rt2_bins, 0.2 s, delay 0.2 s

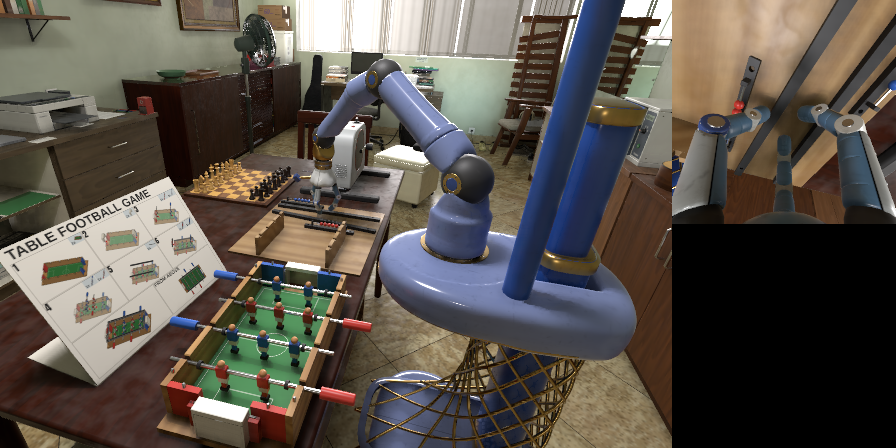R 494 -324 64, 0 0 -100, -9 -100 0, 37, tips 0 -27 146, 23 13 146, -23 14 146. Base. Camera 131 840 620, 23 -86 -45, -96 -27 3

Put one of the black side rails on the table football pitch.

0 128 128 117 128 128 128 188 128 128 128 128 128 128 128 128 128 128 128 128
